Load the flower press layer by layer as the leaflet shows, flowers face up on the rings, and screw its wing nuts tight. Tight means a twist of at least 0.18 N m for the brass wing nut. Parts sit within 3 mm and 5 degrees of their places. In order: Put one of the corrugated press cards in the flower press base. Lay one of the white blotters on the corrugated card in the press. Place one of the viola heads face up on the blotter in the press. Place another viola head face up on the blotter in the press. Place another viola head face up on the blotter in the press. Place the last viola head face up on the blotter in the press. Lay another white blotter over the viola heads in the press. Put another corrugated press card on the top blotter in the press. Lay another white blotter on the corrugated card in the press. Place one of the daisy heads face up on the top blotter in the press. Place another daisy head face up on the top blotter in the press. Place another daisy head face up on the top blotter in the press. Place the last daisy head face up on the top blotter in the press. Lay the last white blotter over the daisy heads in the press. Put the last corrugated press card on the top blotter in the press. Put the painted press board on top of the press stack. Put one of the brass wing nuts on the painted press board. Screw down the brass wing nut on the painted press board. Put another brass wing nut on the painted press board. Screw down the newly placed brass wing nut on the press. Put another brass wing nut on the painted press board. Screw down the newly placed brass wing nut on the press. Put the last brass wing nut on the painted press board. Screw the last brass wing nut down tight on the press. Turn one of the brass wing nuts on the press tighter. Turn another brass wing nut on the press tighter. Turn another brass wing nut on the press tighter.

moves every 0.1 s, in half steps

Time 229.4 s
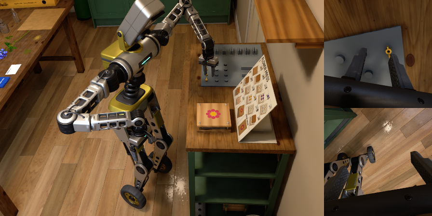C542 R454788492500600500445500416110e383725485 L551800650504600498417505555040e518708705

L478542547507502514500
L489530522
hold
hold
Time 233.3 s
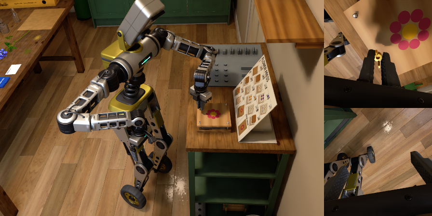C542 R454788492500600500445500416110e383725485 L529792562500600500573500432013e547752630

L482510419498426499500e452552420
L489530448498452499500e433584446
L495528478499474502500e448566474
Le478528495
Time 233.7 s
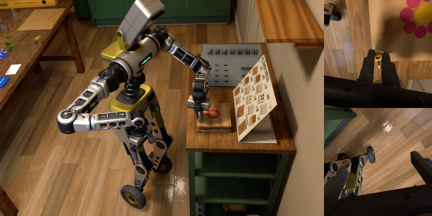C542 R454788492500600500445500416110e383725485 L526796549500600500594500466013e536764617

hold
hold
hold
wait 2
L500502503
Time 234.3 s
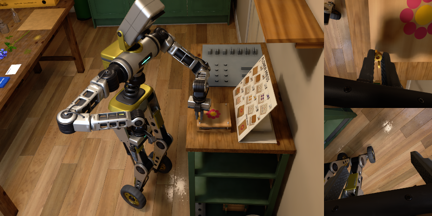C542 R454788492500600500445500416110e383725485 L526796549500600500594500467013e536765617

hold
hold
hold
L500500497
L501502493501502498500
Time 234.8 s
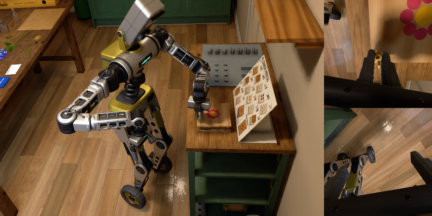C542 R454788492500600500445500416110e383725485 L526796549500600500594500467013e536765617

L502502488501506498500
L502502488500506500500
L502502488499506502500
L499504492
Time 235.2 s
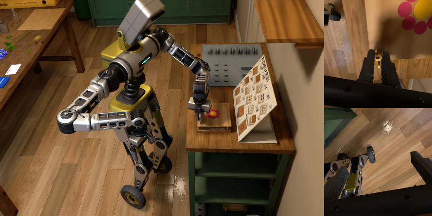C542 R454788492500600500445500416110e383725485 L527797547500600500593500463013e535764615

L500508494500502500500
L500510497
L501512498
L500512500
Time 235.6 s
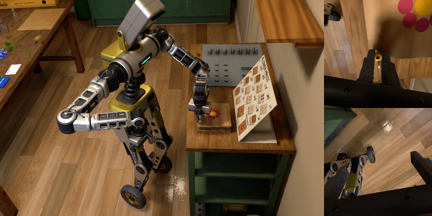C542 R454788492500600500445500416110e383725485 L527799546500600500593500462013e535765615

L500512500
L500510500
hold
hold
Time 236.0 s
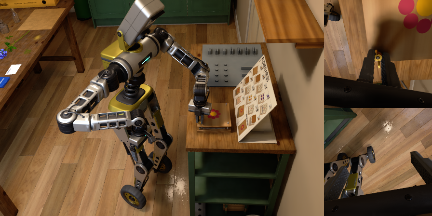C542 R454788492500600500445500416110e383725485 L527800546500600500592500462013e535765615

L500506500500548500500
L500506500500594500500
L500506500500612500500e526464506
L500506500500614500500e532454506
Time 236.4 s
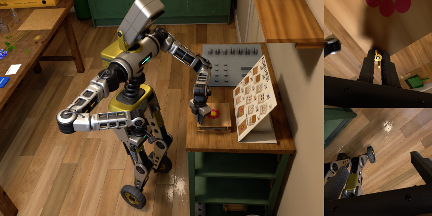C542 R454788492500600500445500416110e383725485 L527800546500600500559500420013e538761616

L500506500500614500500
L499506502500614500500
L499506502500614500500e512476502
L499506502500614500500
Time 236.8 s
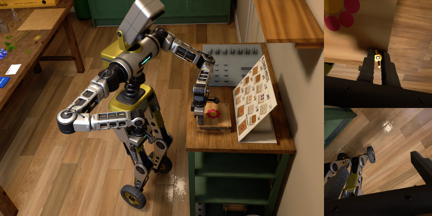C542 R454788492500600500445500416110e383725485 L527800546500600499469499405013e542754616

L499506502502612501500
L499504502503614500500
L500504503501614498500
L500504503500614500500e508480499
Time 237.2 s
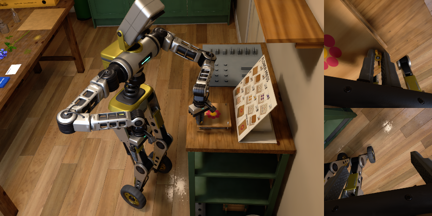C542 R454788492500600500445500416110e383725485 L527800546500600499409500459013e544750616

L500504503502614501500
L500504503503614500500
L500504503501614498500
L500504503501614498500
